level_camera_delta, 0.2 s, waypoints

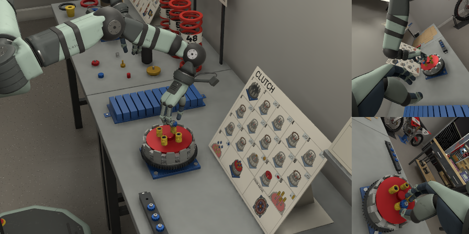R -12 924 1321, 0 100 0, -71 0 -70, 25, tips 11 22 104, 21 59 105, 5 60 105, -8 35 47. L -152 801 1535, 4 97 -26, -76 20 62, 29, tips 13 -18 105, 20 -60 105, 5 -60 106, -8 -34 55. Base. Camera 1054, -1 57 82, 100 1 0

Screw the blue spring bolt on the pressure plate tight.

R499500500499443500501t501498500i500501500m500500500r500499505 L500500500500500500499t500500500i500500500m500500500r500500499 B500500500
